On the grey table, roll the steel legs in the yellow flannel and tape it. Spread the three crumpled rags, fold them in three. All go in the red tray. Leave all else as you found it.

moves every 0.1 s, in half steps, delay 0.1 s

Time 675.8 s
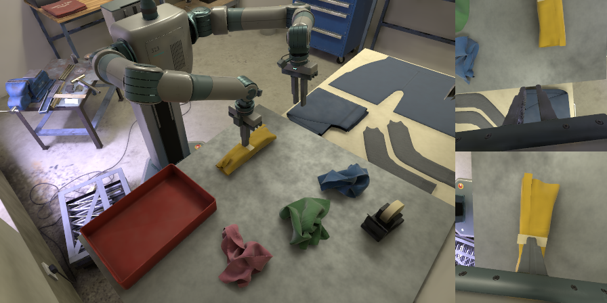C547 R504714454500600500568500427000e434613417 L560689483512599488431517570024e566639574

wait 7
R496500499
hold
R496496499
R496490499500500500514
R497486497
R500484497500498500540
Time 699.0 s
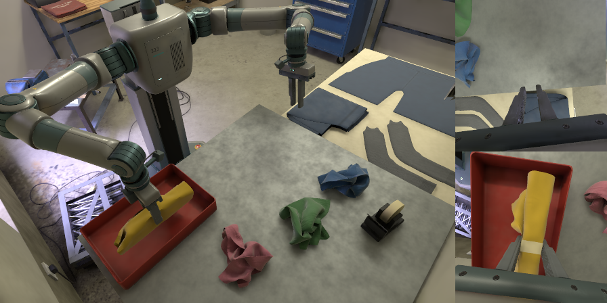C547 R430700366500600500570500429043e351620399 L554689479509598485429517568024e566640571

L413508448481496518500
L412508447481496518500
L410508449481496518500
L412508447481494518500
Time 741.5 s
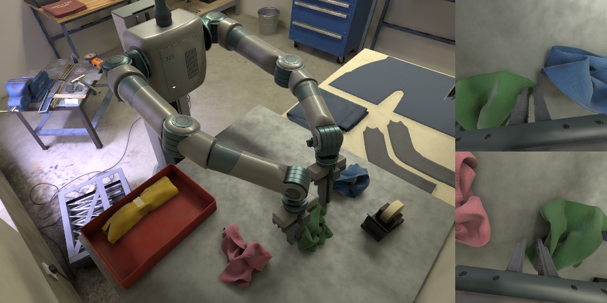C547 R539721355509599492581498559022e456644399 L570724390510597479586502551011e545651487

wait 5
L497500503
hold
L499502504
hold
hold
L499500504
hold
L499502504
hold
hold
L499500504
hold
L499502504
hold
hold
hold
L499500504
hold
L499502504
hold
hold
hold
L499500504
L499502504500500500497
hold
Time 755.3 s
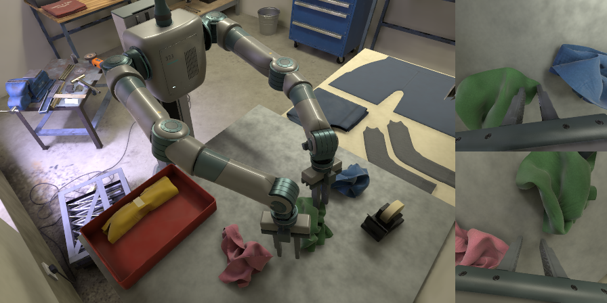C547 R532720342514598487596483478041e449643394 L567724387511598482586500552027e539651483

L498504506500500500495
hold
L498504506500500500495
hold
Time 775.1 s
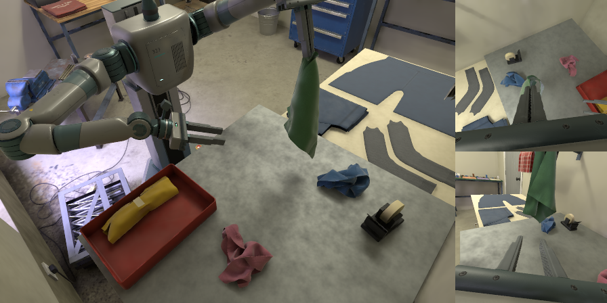C547 R485673424591538516517500401041e340641399 L548609435518587453410495456002e545594539

hold
hold
hold
hold
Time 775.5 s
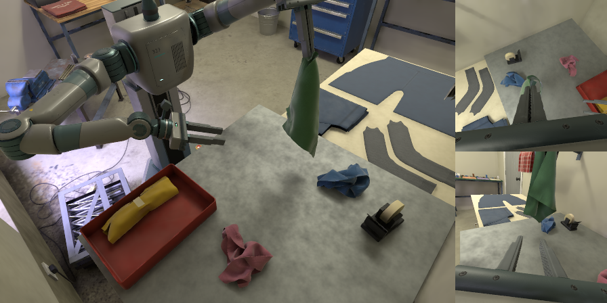C547 R485673424591538516517500401041e340641399 L548609435518587453410495456002e545594539

hold
hold
hold
hold
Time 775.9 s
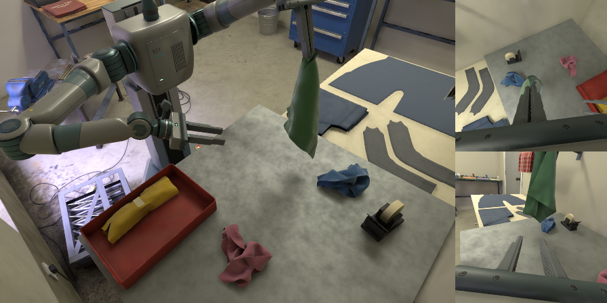C547 R485673424591538516517500401041e340641399 L548609435518587453410495456002e545594539

hold
hold
hold
hold
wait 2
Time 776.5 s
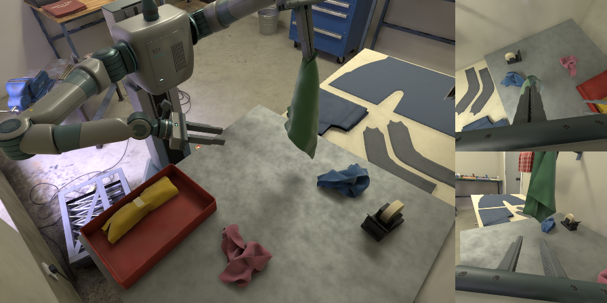C547 R485673424591538516517500401041e340641399 L548609435518587453410495456002e545594539

hold
hold
hold
hold
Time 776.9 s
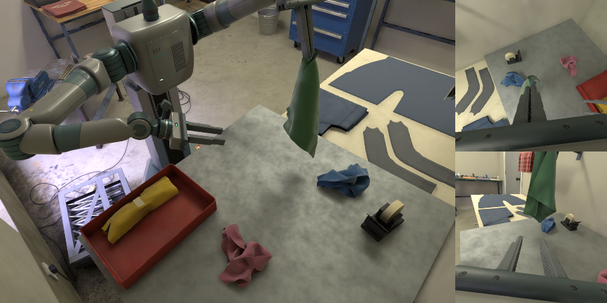C547 R485673424591538516517500401041e340641399 L548609435518587453410495456002e545594539

hold
hold
hold
hold
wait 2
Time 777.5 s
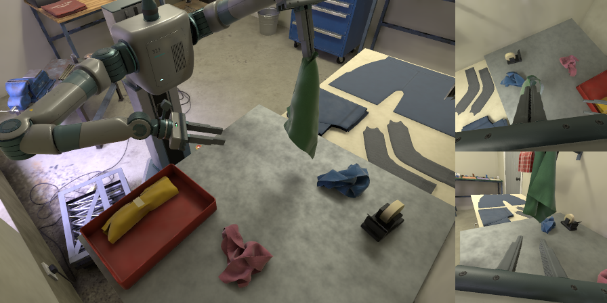C547 R485673424591538516517500401041e340641399 L548609435518587453410495456002e545594539

hold
L499498504499498502500
R503496505500502500500 L500498503497494503500
R508494509498504499500 L503498503496490505500
R516490513498508499500 L507498501497486507500
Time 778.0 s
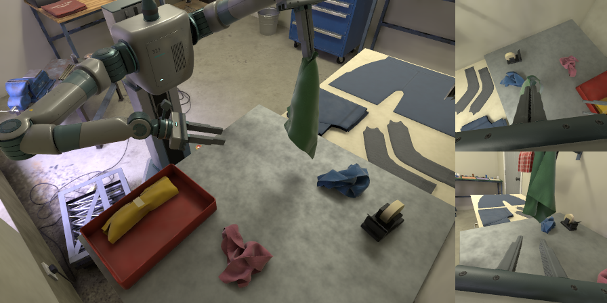C547 R485672424591537516517500401041e340641399 L548609435518586453411494455002e545595539

R522486515500510497500 L508496499497480510500
R526482516500512497500 L510496498496476512500
R526482516501512496500 L510496498494474513500
R525482517500512497500 L510496498493476512500
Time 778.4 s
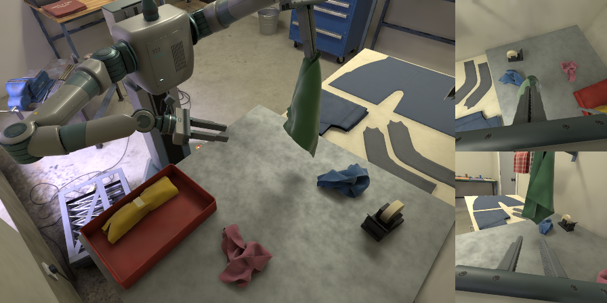C547 R488671426592537510511500401041e343644398 L550609434518587453417488445002e544594538

R525482517500512497500 L510496498493476512500
R526480518498512496500 L510496498494476513500
R526482516499512494497 L511498499494474513500
R526482516499512494500 L510498498494474513500
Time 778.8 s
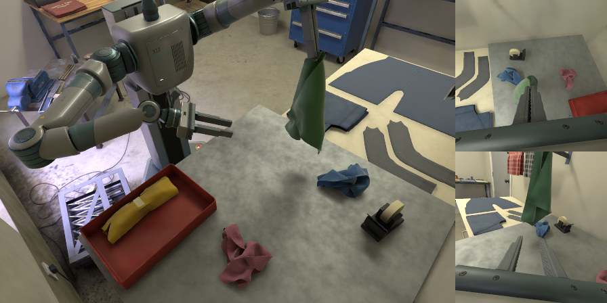C547 R493668428594535504504499400041e350647396 L551608433518586453427480435002e544594538

R524482514501512496500e549508493 L510498498494474513500
R525482517500512497500e550506492 L510496498494476513500
R525480517500512497500 L510496498494476513500
R525482517500512497500 L510496498494476513500
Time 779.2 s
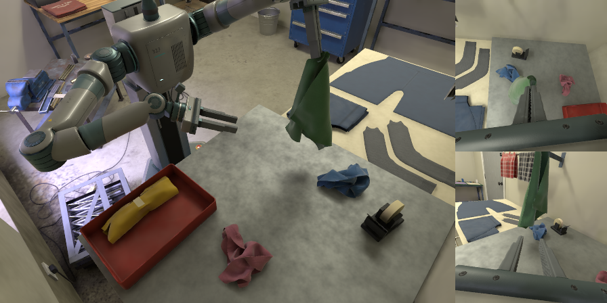C547 R497665430594533497497500400038e357649394 L553608432518586453439472426002e543594537

R525482517500512497500 L510496498494474513500
R524482514500512497500 L510496498494474513500
R526482516500512497500 L510496498493474512500
R525484517500512497500 L510496498493476512500
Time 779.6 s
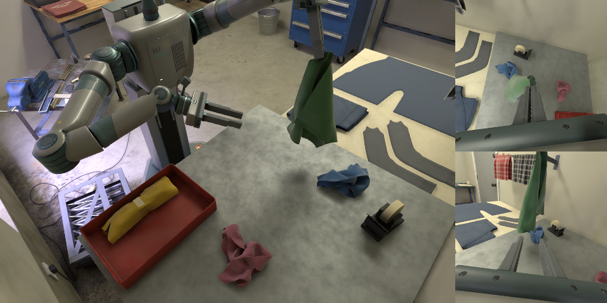C547 R501663433595531491491500400038e366651393 L555608431518586453453466419002e542594535

R525482517498512496500 L511496499493476512500
R525482517498512496500 L510496498494476513500
R523482516498512496497 L510496498494476513500
R522484515501512496497e559500504 L507496498496476512500
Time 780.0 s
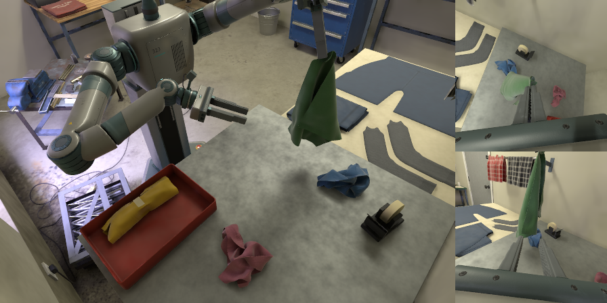C547 R506660435594530484484499401038e376652393 L557608430518586453467460415002e542594535

R517484514500510497500 L507496498497480510500
R516486513500508497500 L503498500497484507500
R511490509500506497500 L504496501498488506500
R506494505 L502498504497492503500
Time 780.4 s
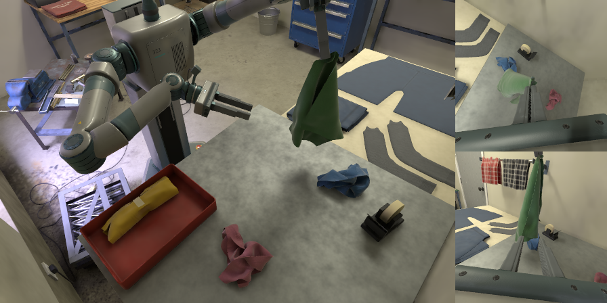C547 R509658437594528479478500402035e384652393 L558608429518586453479457412002e540594533

R503496505500502500500
hold
L499498502
hold
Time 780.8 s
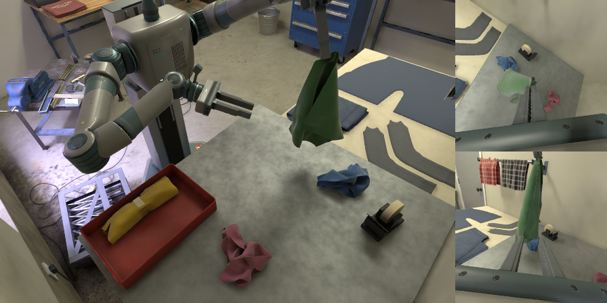C547 R509657437594528478477500403035e387652393 L558607429518586453482456412002e541594533

hold
hold
hold
R497500500
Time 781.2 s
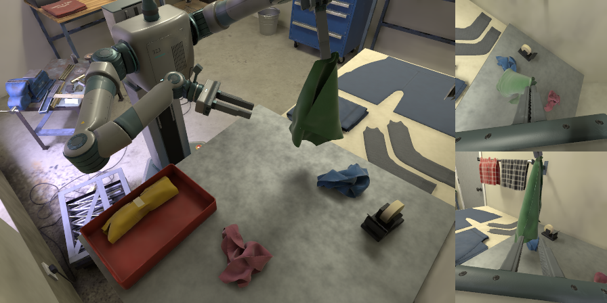C547 R509658437593528478477500403035e387652393 L558608429518586453482456412002e540594533

hold
hold
hold
hold
hold
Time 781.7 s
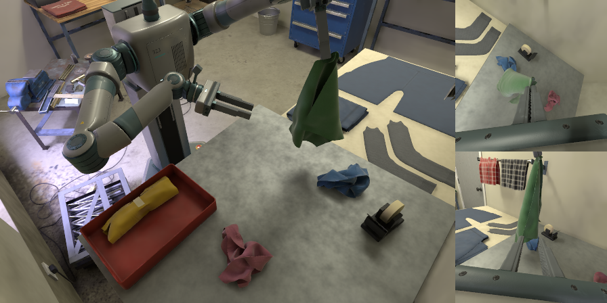C547 R509658437593528478477500403035e386652393 L558607429518586453482456412002e540594533

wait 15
R504498498500498500500 L499498504497500500500
R509498489500494500500 L499498504494502501500
R516498480500490500500 L499498504492502501500
R521498471499486502500 L497498503489502501500
R525500466500484503500 L497498503486502502500
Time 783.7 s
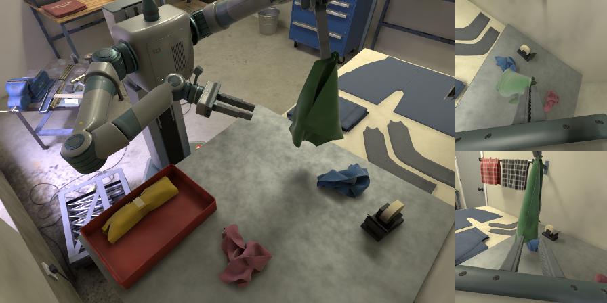C547 R511658434594528481480500402035e383652393 L558607429518585450481453414002e543595535

R524500463500484503500e468484498 L497498503486504502500
R526500464502484501500e471482497 L499498504486504502500
R526498464500484500500 L499498504486504502500
R526500464500482500500 L497498503486504502500
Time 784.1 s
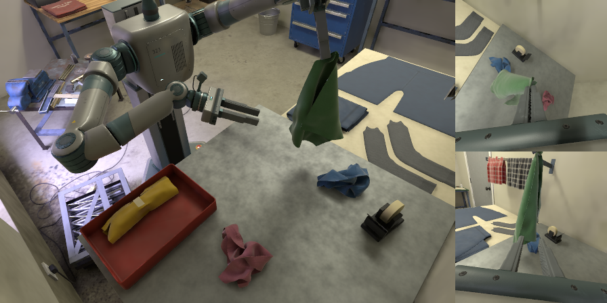C547 R515658429595529489488500401035e379650393 L558607429517581444480447417002e546597539

R524500463499482502497 L497498503485504503500
R524500463499484502500 L497498503485504503500
R523498465500484503500 L499498504486504502500
R522498469502486501500 L499498504487504500500
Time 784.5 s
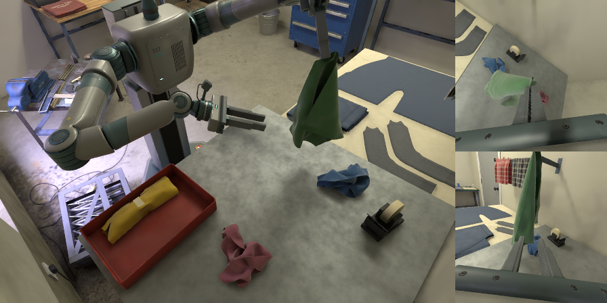C547 R519659422595530498499500400032e376646393 L558607429514577437480440422002e550600544

R520498472502486501500 L499498504487504500500
R515498478500490500500e504462501
R511498483500492500500e509466502 L497498503492502501500
hold
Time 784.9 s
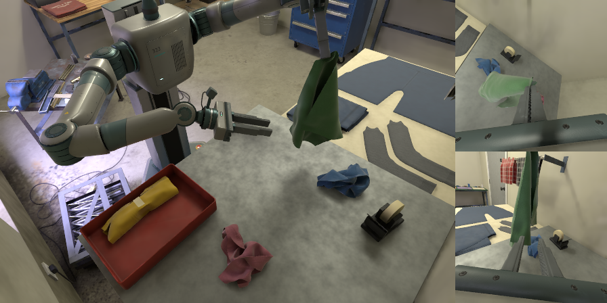C547 R523659417595531506507500400032e376641393 L558607429513572432478435427002e553604547

hold
L499498502
R499498502
hold
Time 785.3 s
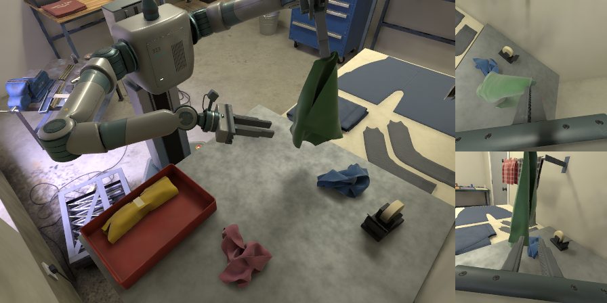C547 R524659415595531508509501400032e376638393 L558607429512571430478433429002e554605548

hold
hold
hold
hold
